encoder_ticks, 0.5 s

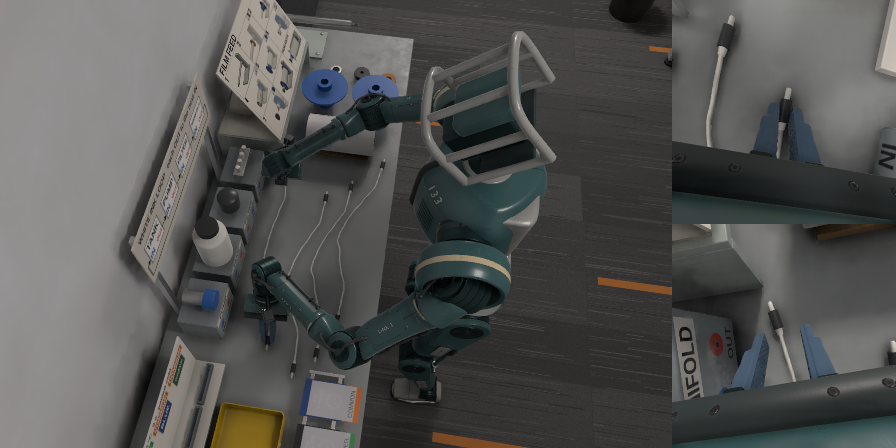R joints 51 21 -66 65 32 -97 -55, 529 -246 51, 3 -46 -89, -100 -8 1, 36. L joints 40 20 -57 69 20 -104 -49, 478 252 22, -5 53 -85, 100 7 -1, 12. Torso joints 500. Base. Camera 212 713 1532, 8 -48 -87, -99 -16 0
2624,2287,1295,2788,2408,943,1418,36,2502,2271,1395,2835,2275,860,1494,12,500,0,0,2048

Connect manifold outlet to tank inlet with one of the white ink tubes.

2604,2316,1266,2786,2389,1044,1332,30,2502,2270,1395,2835,2275,860,1494,0,501,0,0,2048
